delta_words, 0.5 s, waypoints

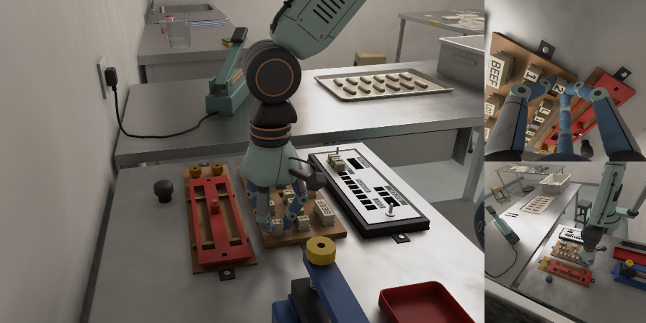R 34 389 529, 0 100 0, -98 0 -18, 11, tips 0 -26 149, 6 4 144, -7 4 144. Base. Camera 420, -2 46 89, 100 3 0

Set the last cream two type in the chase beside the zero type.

R right 9 up 50 away 12 tipaway 0 close 11t500507499i494496496m506496496
